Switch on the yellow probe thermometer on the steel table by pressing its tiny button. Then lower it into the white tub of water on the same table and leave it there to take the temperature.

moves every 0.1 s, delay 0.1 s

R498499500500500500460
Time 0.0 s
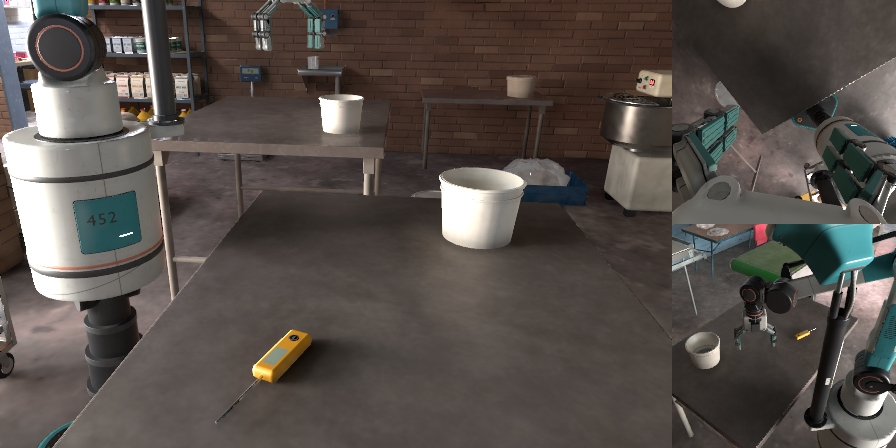C521 R473519550500600500421500439120e363413529

R499502493500501500460
R499507482500504499460
R500512469499507499460
R501517458498508499460
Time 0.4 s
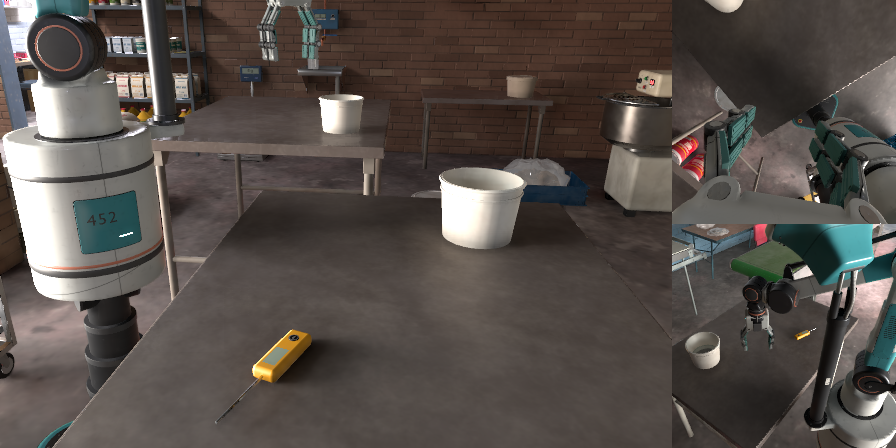C521 R473521545500600500418500443079e363413529

R502520453498509499460
R501521452498510499460
R501521452497510499460
R501520452497510499464
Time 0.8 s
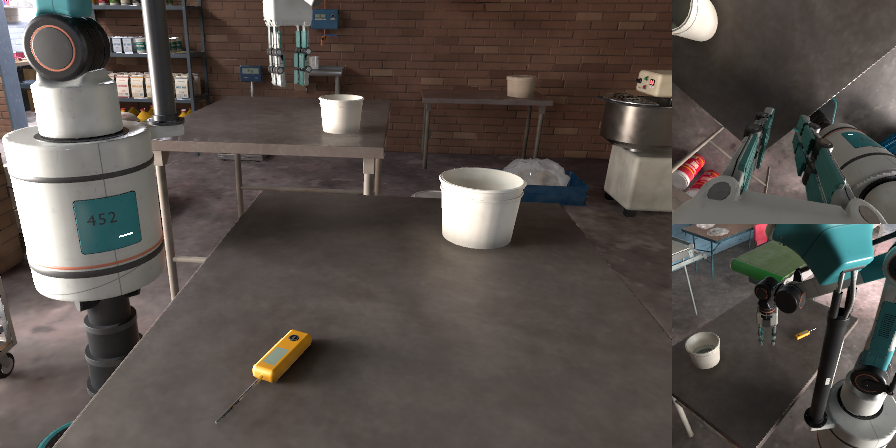C521 R474531524501600498411500455033e367413528

R501521453497510499500
R502521452497510499500
R502521452497510499500
R501522453497511499500
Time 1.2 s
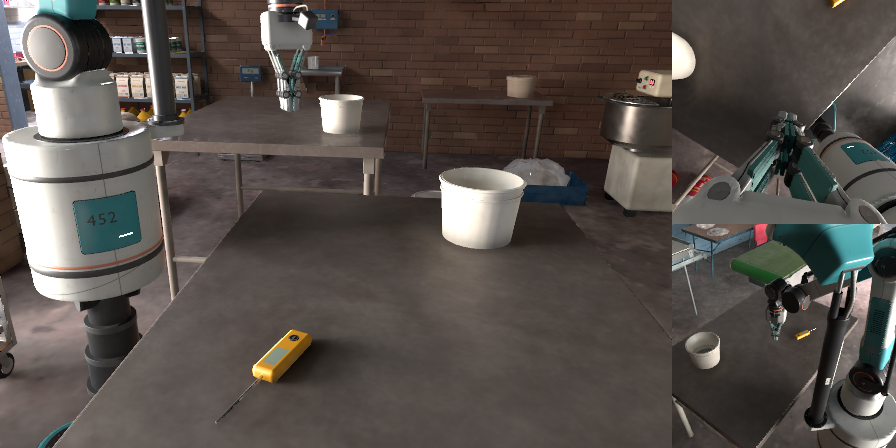C521 R475541503502600495405500469000e377414526

R501523453497511499500
R501522453497510500500
R501522453497510500500
R502523453497511500500
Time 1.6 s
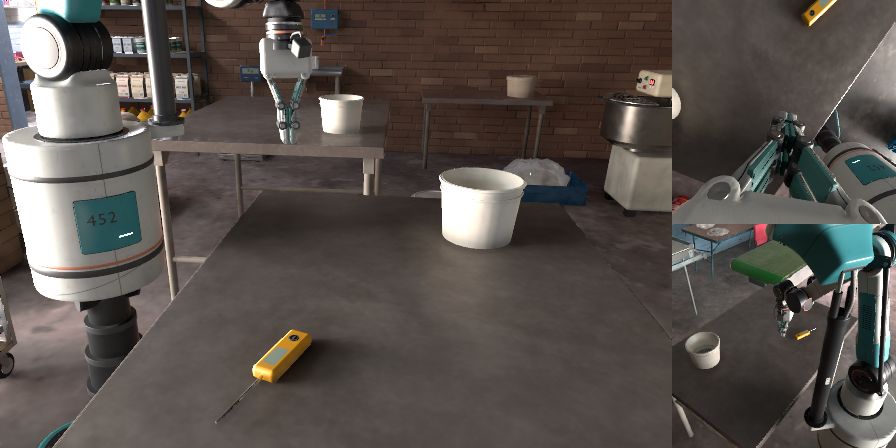C521 R476553479501600491401500486000e392418517

R502524453497511500500
R502524454497510500500
R501524454497510499500
R501525454497511500500
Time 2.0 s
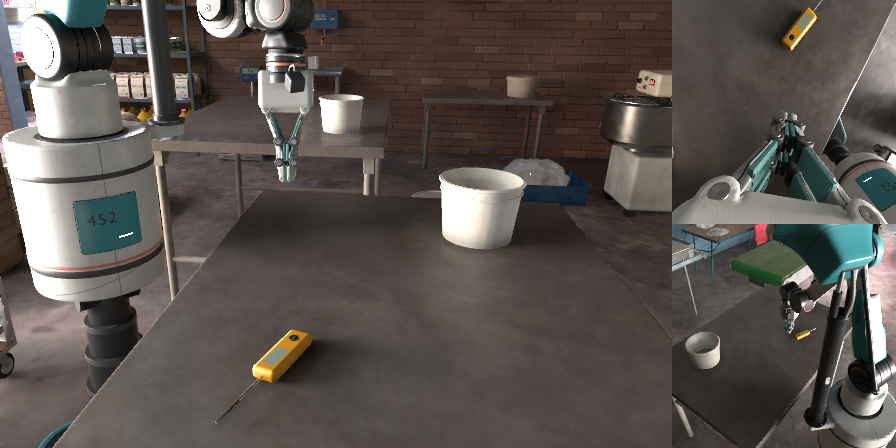C521 R477563461500599488400500500000e401422509

R501526455498511500500
R502526456498511500500
R502527456497511500500
R501528457497511501500
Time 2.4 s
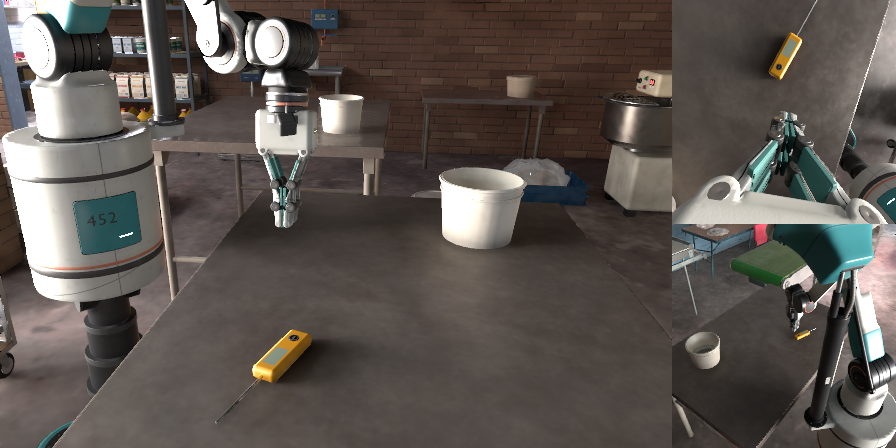C521 R478575441497599485402500518000e412432496

R501529458497511501500
R501530458497512500500
R501528462497511500500
R500525469498509501500
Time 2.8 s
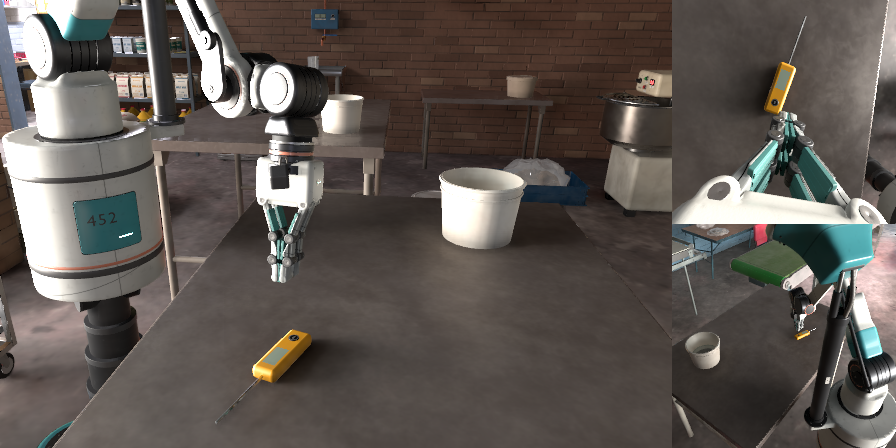C521 R479591420493598482407500536000e423447480

R500519478499507501500
R499512486499505500500
R499506493
R499502497499501500500
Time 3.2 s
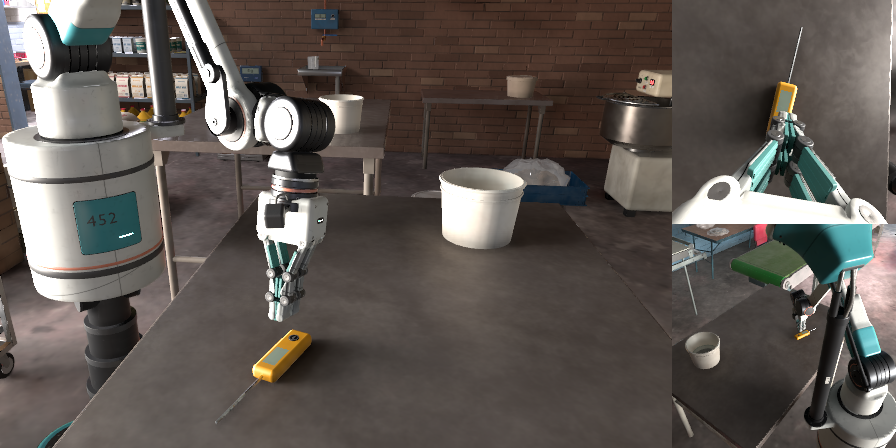C521 R479598413491598482410500544000e426454475

hold
hold
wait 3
R498497501
hold
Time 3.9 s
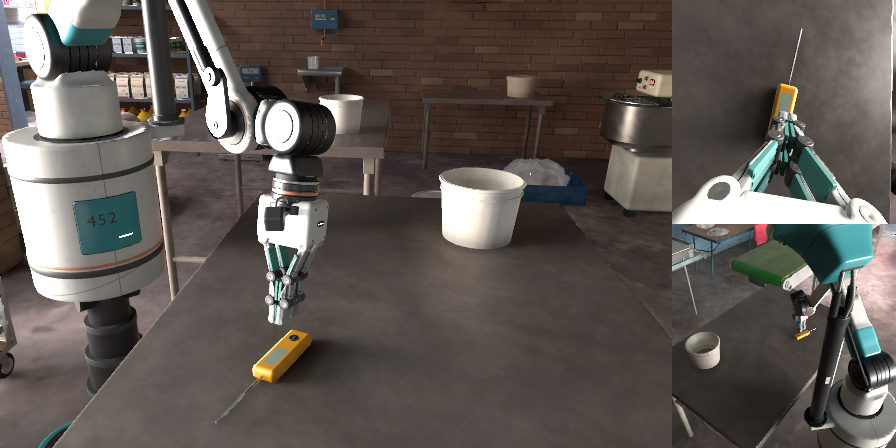C521 R479598412490598481410500544000e426455475

R498497500
hold
hold
R500510498500500499500
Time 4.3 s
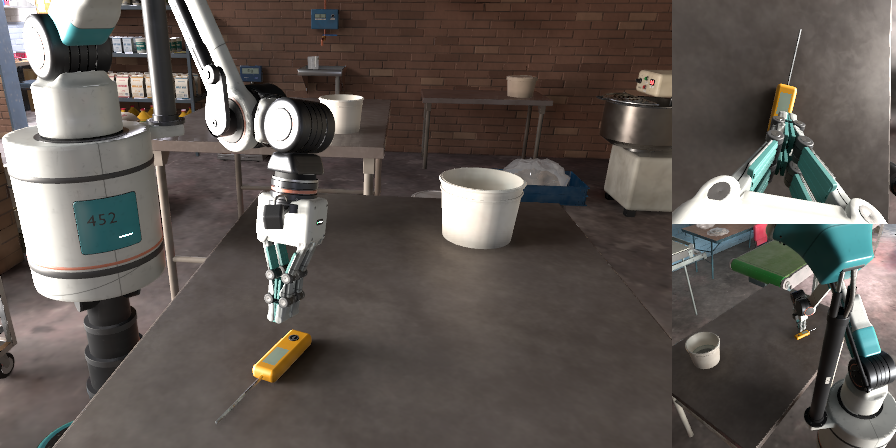C521 R479598412490598481410500544000e426454475

R502520496
R501520497
R499514499
R498509501
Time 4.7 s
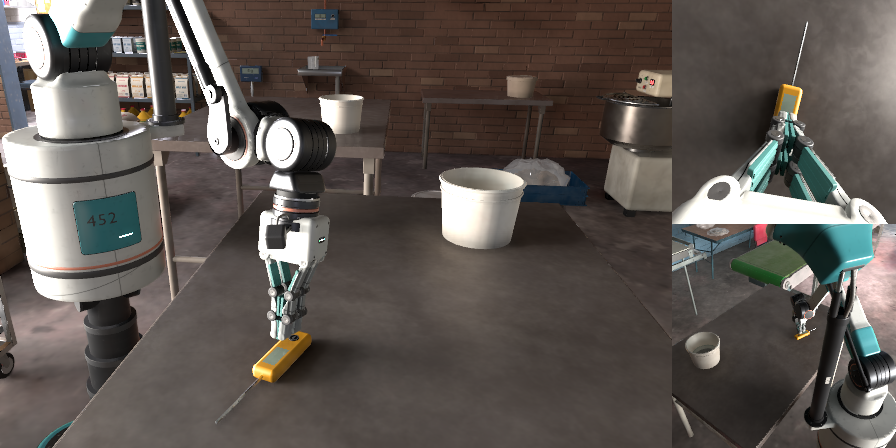C521 R480605411491598481410500544000e428460472

R499506501
R499504500
R499503500
R499497500
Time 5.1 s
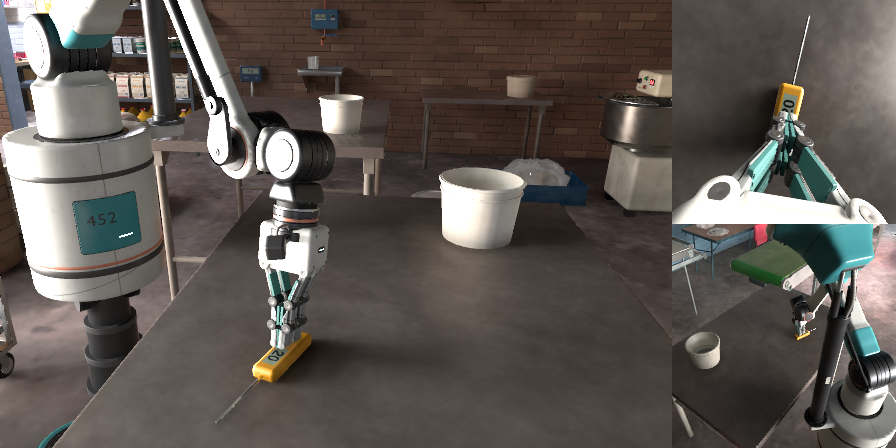C521 R480607411491598481410501544000e429462471

R499492500
R499492500
hold
hold
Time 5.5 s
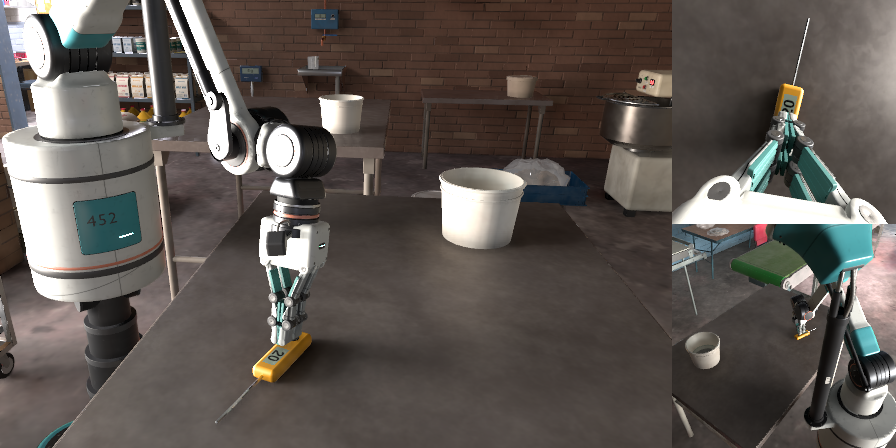C521 R480606411491598481410500544000e429460472

hold
R498496499500500500540
R497494497500500500540
R496495496500500500540
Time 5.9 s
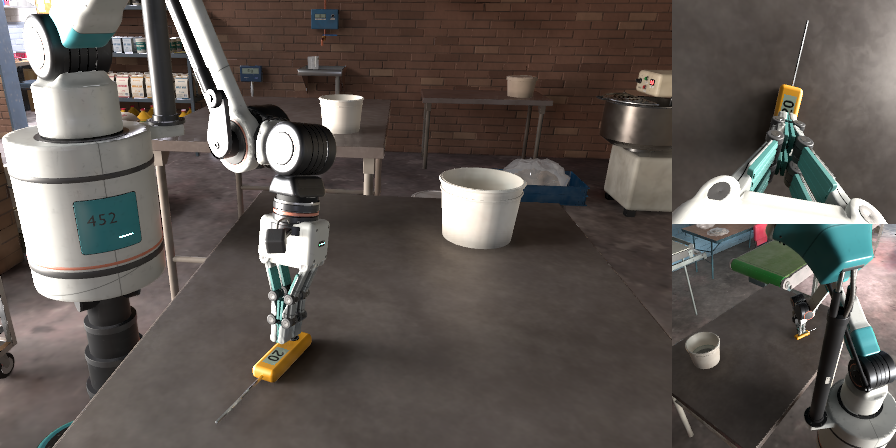C521 R480605411491598481410500544000e428460472

R497496496500500500540
R497498496500500500535
R497501496
R498508497
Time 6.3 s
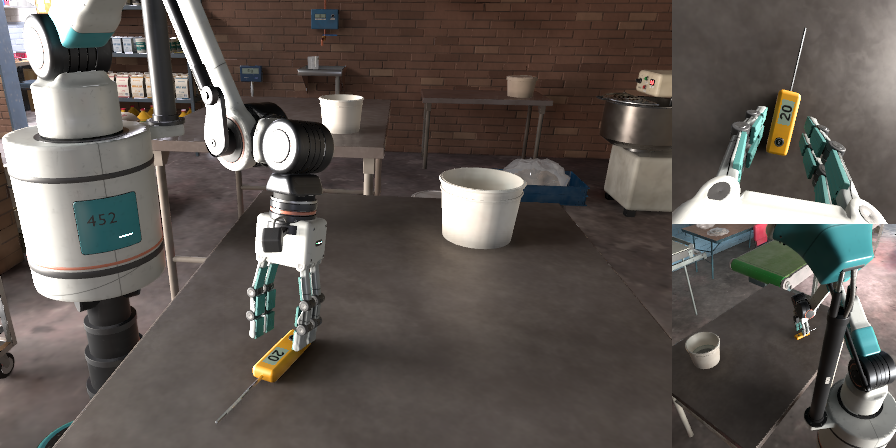C521 R479604409491598481410500544063e427459471

R499515499
R499514501
R498509501
R498503501
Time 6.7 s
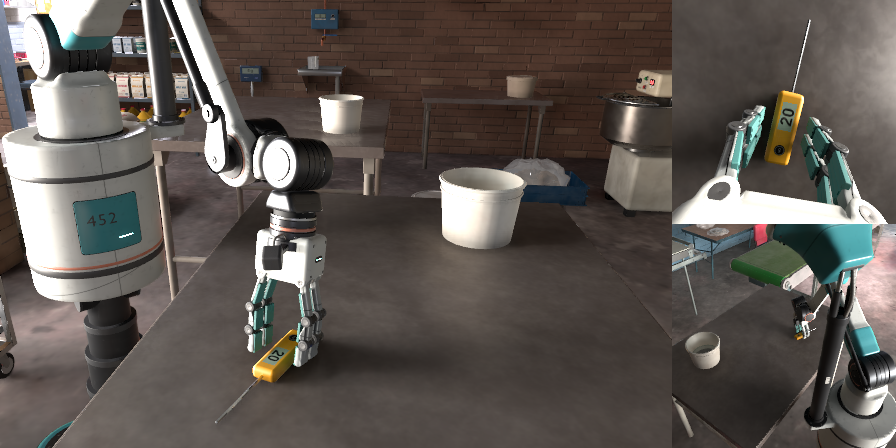C521 R479610409491598481410500544062e429464469

hold
hold
R499498500500500500460
R499498500500500500460
R499499500500500500460
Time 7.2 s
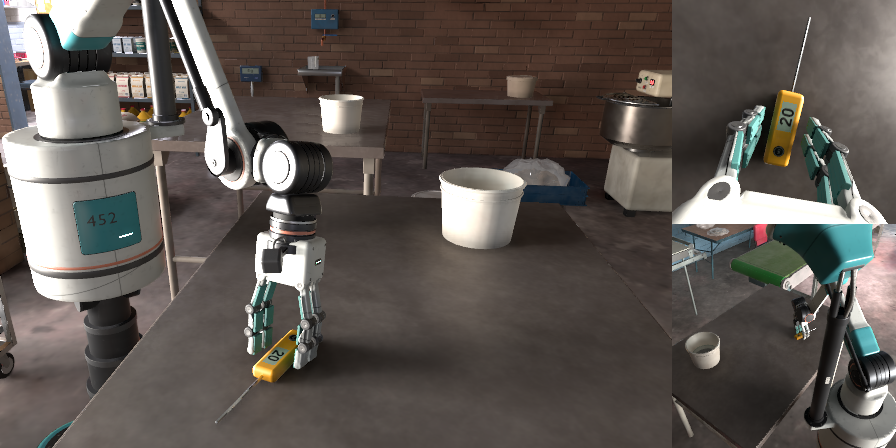C521 R479611409491598481410500544062e429464469

R499499500500500500460
R499498500500500500460
R499499500500500499490
R499494501500500499490
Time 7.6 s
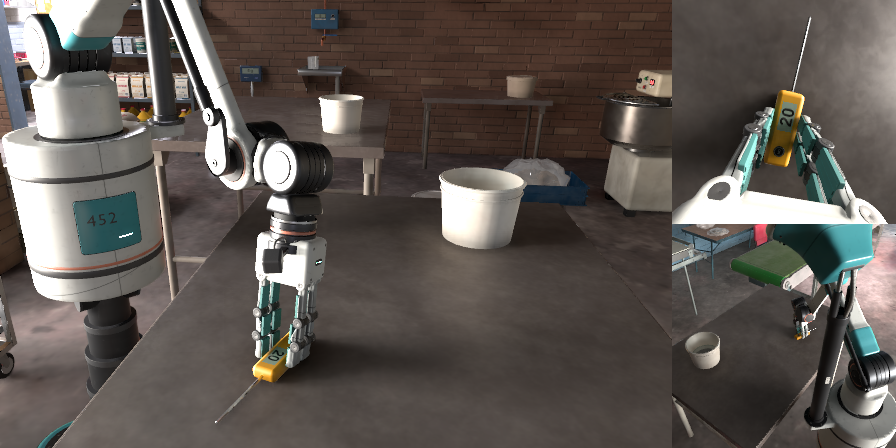C521 R479611409491598481410500544037e430465469

R500486502500499500490
R504478508501499500500
R510471516501499499500
R517467524502499499500
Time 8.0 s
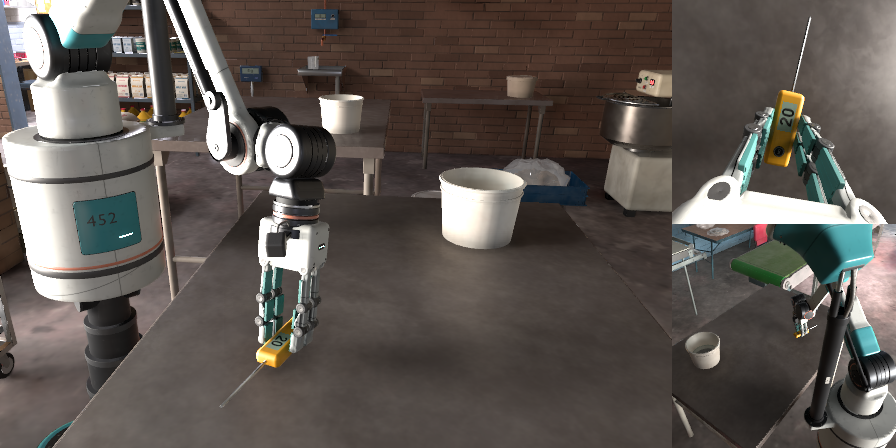C521 R480604411491598482410500543037e428461471

R523467531503499499500
R526469536503498498500
R527471538503498498500
R527473539504498498500
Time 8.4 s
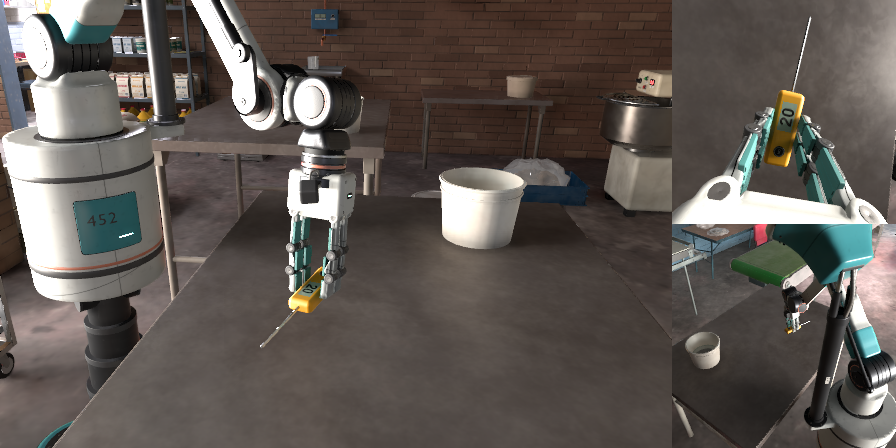C521 R493589427494599486409500541037e427449484

R529475540504498498500
R529477541504499498500
R530478542504499498500
R530479541504498498500
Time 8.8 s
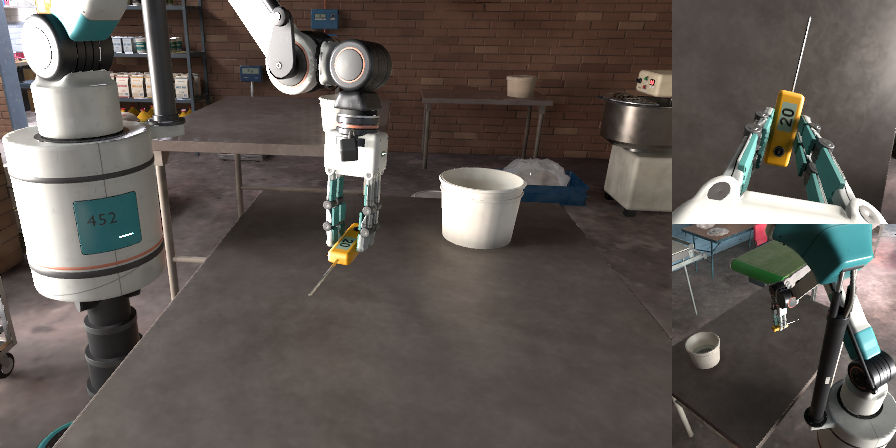C521 R505580443496600491408500539037e428445491

R530480541504498498500
R529481541504498498500
R530482542505498497500
R530483543505499497500
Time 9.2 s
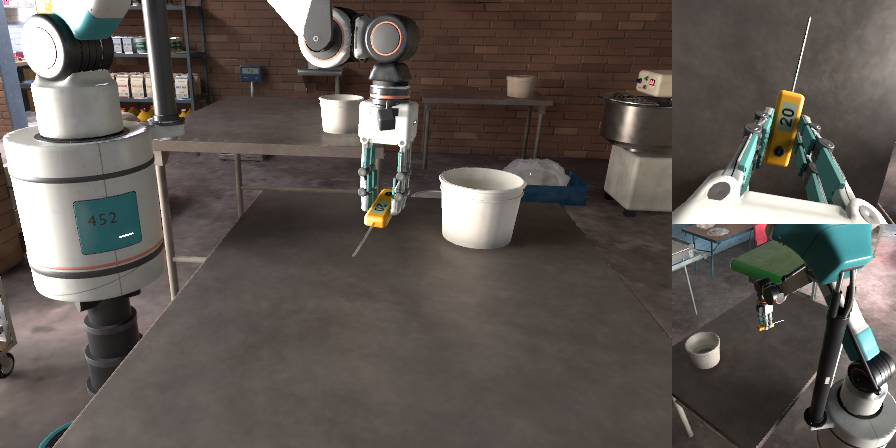C521 R519572462498600497407500536037e430443500

R531483543505499498500
R531484543504498498500
R531485543504498498500
R531486543505499498500
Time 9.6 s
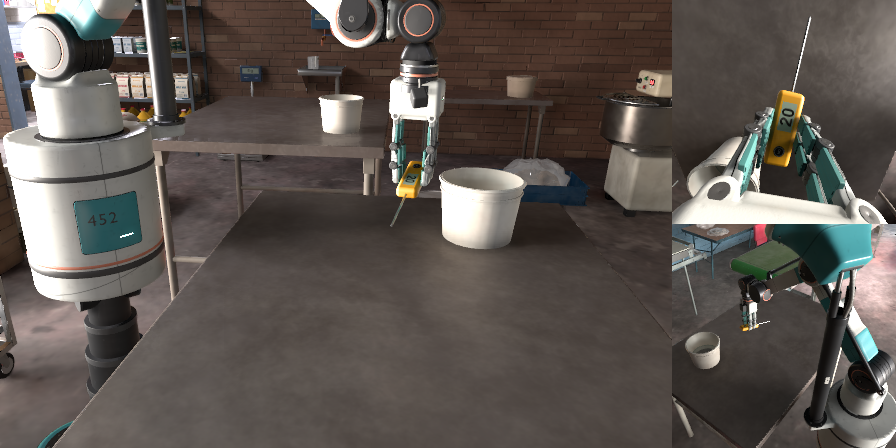C521 R534565481501600503406500534037e433444507

R531487543505499498500
R531487543505499497500
R531488543505498497500
R531489544505498498500
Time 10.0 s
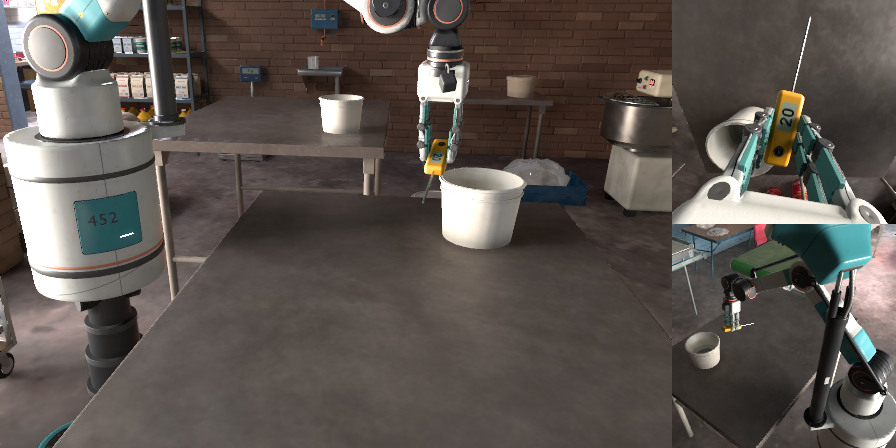C521 R548560500503599510405500532037e438447513

R532490544505499498500
R532491544506499497500
R532491543506499497500
R532492543505499498500
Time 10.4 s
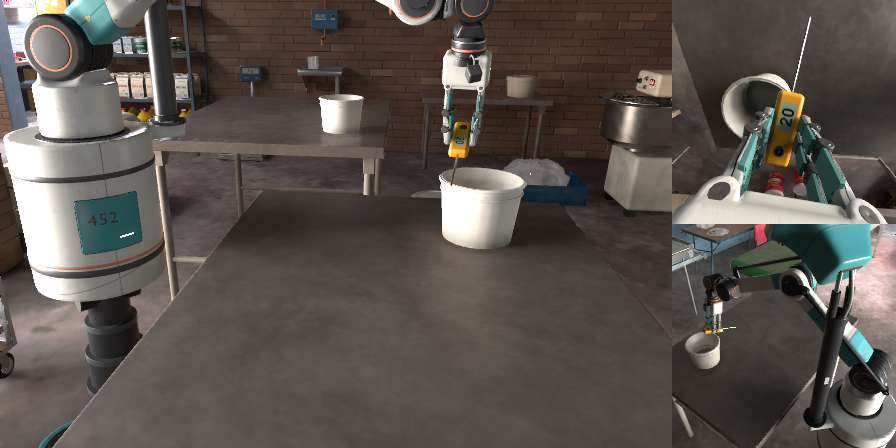C521 R565555522506598519405500530037e447456521

R532494544505499498500
R530496541506498497500
R526496535505499497500
R519497527504500498500
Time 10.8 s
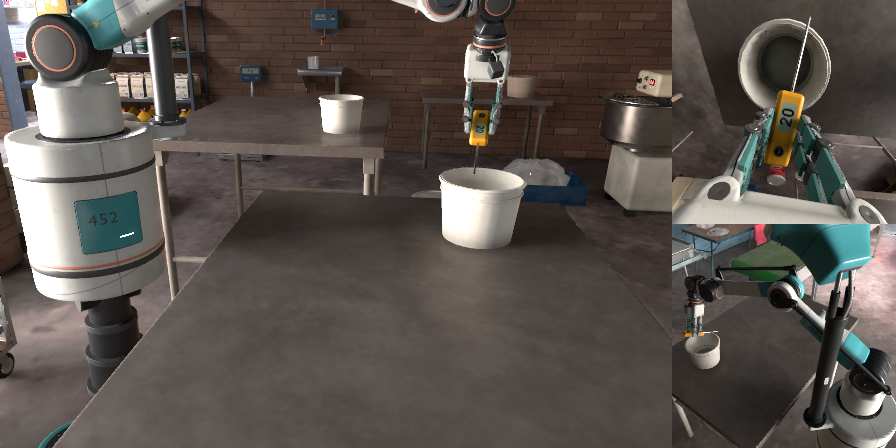C521 R578554539507596525404500528037e453466525

R511498517503500498500
R506499509
hold
hold
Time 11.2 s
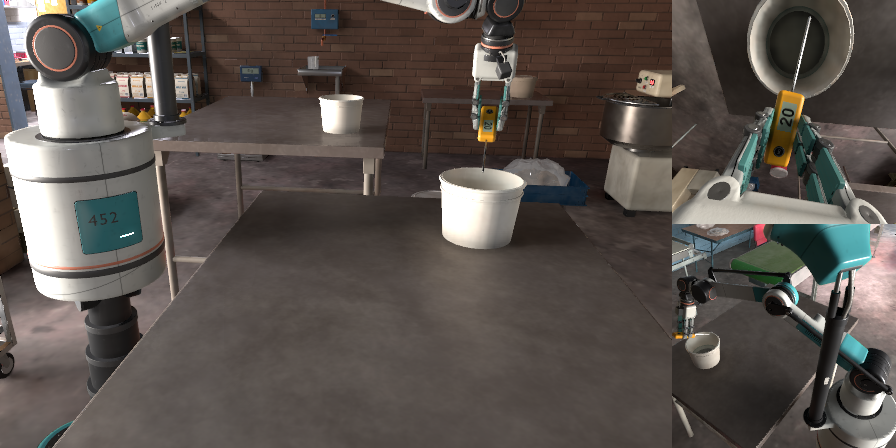C521 R583554546509595529404500528037e456473528

hold
hold
R497507495503499500500
R496517490506499499500
R495527486508500498500
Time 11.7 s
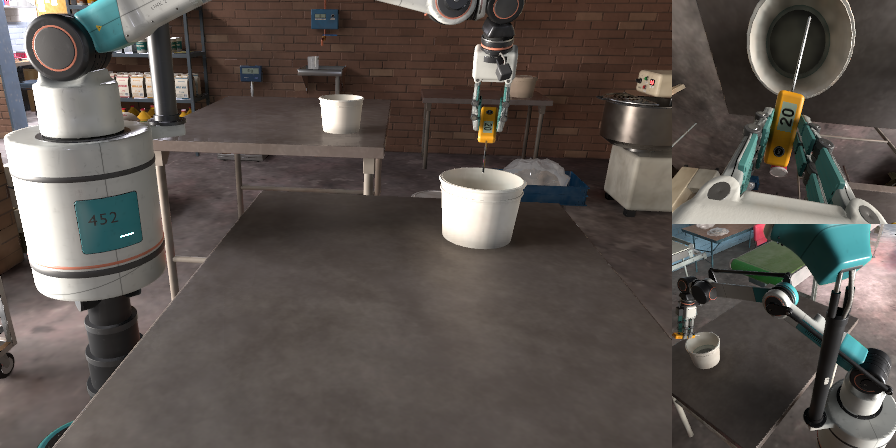C521 R582557544509595532404500527037e457474526

R494533484509500498500
R494535485509500498500
R495535486508500498500
R495531490506500498500
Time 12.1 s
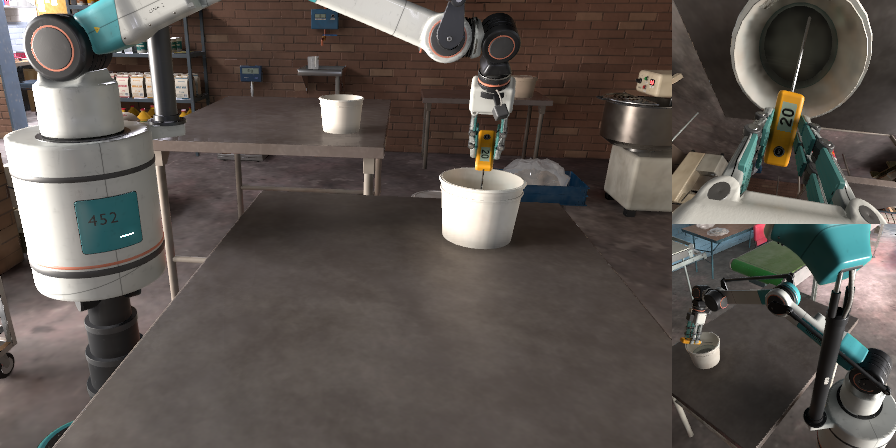C521 R581570538512590543404500527037e458477521

R496526492504500498500
R497519495503500499500
R497513496502500500500
R498508498501500500500
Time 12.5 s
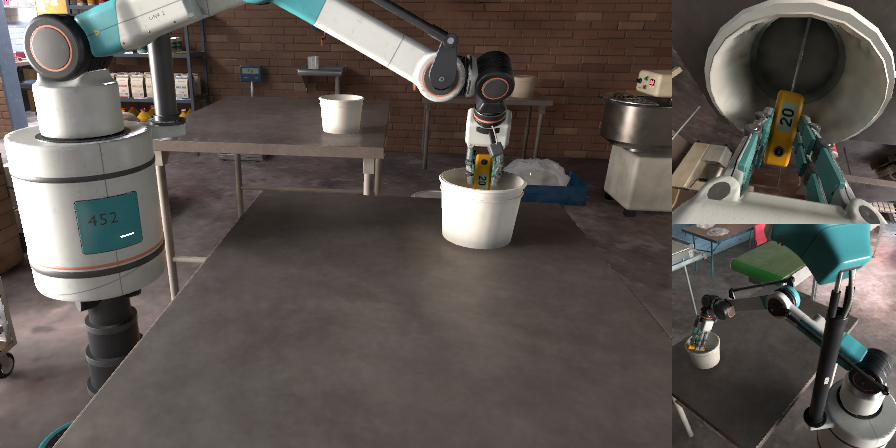C521 R580584534514586550404500527037e460484516

R498504499
R498501499
R498500499
R499499499500500500500
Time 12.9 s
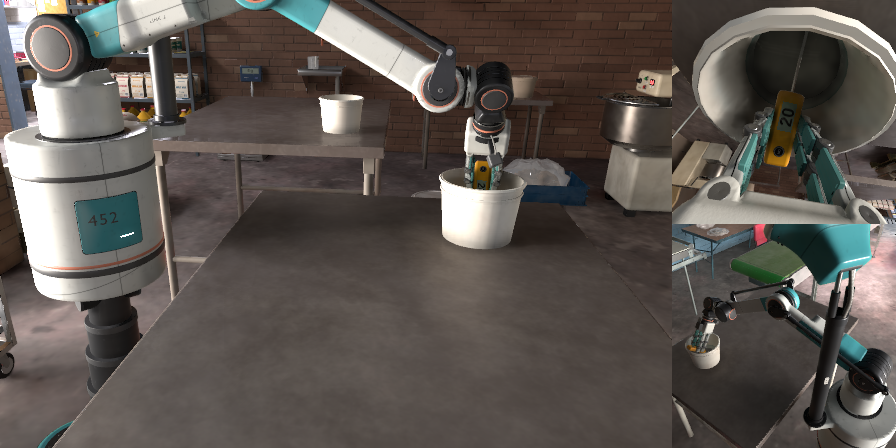C521 R579586534514585551404500527037e461485516

hold
hold
hold
R498499499499500499519
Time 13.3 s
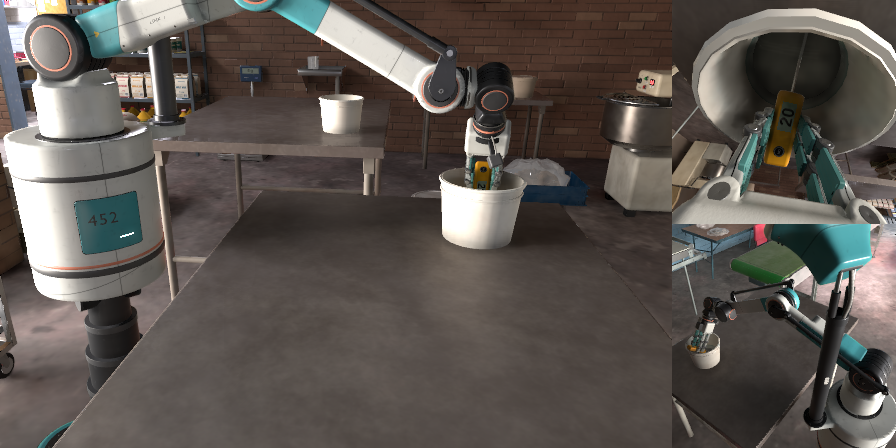C521 R579586534514585551404499527037e461486516

hold
R498498500500500500500
hold
hold
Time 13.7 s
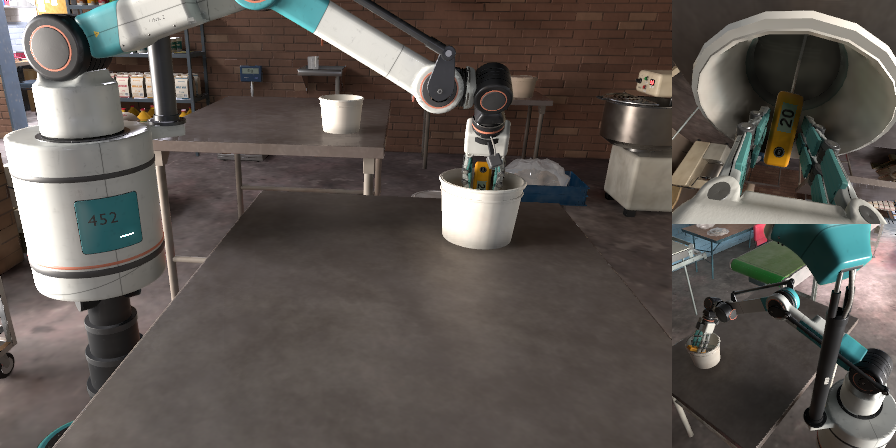C521 R579586534514585550404500528057e461485516

R499498501
R498493499
R497484496499500499500
R496472492498500500500
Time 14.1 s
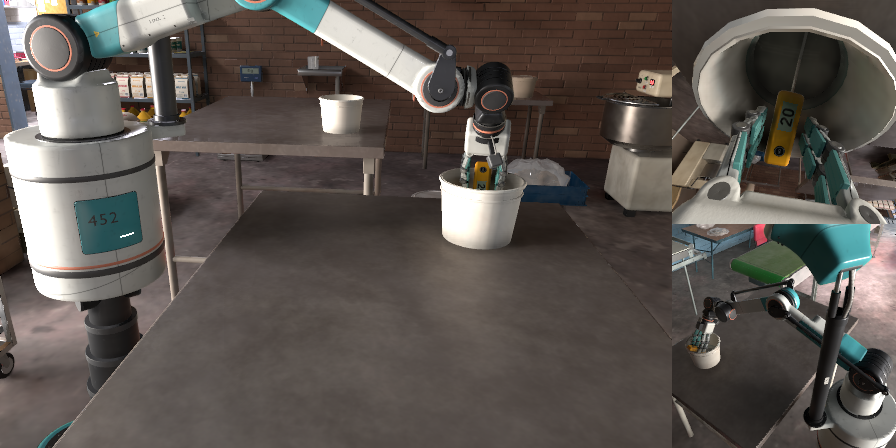C521 R579586534514585550404500527056e460485516

R496461490496500501500
R496453490493500502500
R496450492489500502500
R496455494489500503500
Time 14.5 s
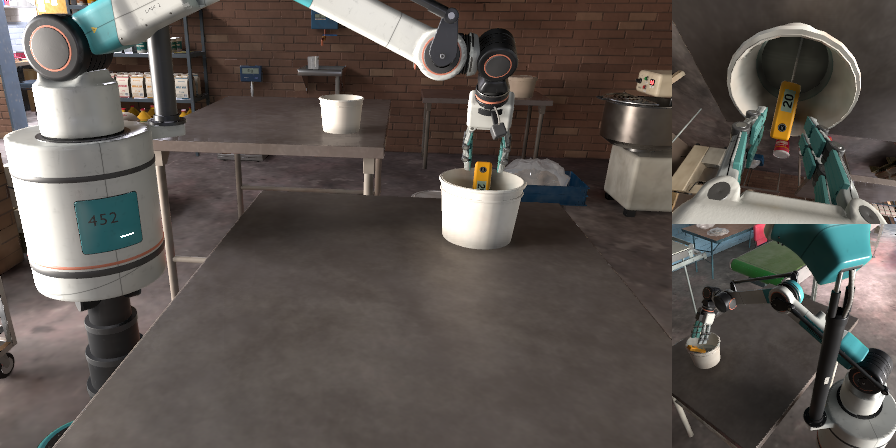C521 R578568529512590543404500527056e455472517

R497464495490500503500
R498477496493500502500
hold
hold
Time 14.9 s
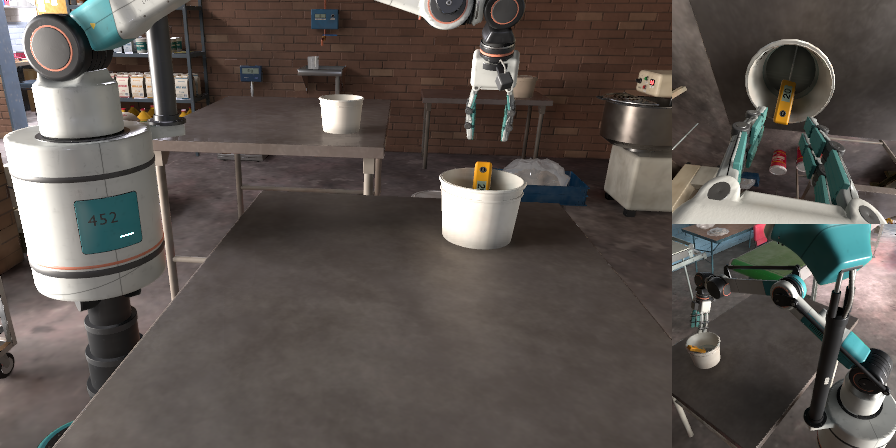C521 R577555527509595531404500527056e454468519

hold
hold
hold
hold
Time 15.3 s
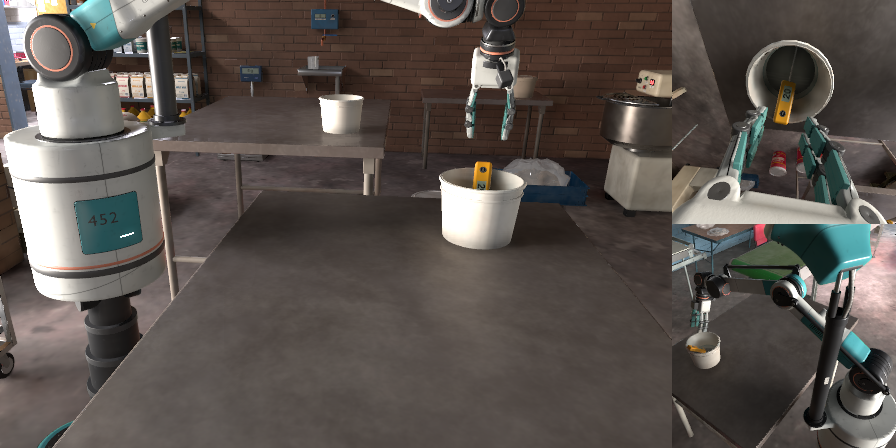C521 R577555527509595531404500527056e453468519

hold
hold
hold
hold
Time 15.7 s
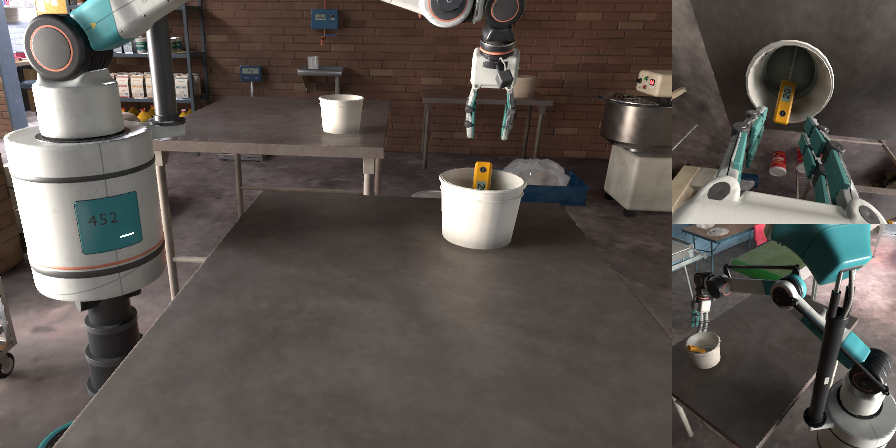C521 R577555527509595531404500527056e453468519

hold
hold
hold
hold
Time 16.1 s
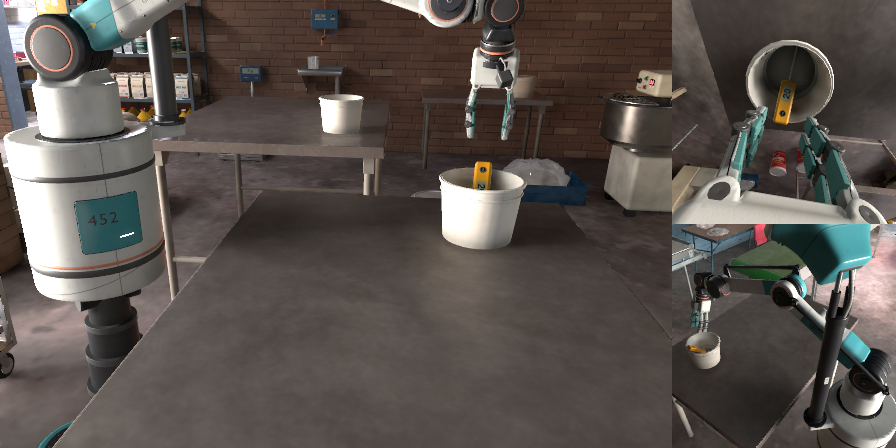C521 R577555527509595531404500527056e453468519

done
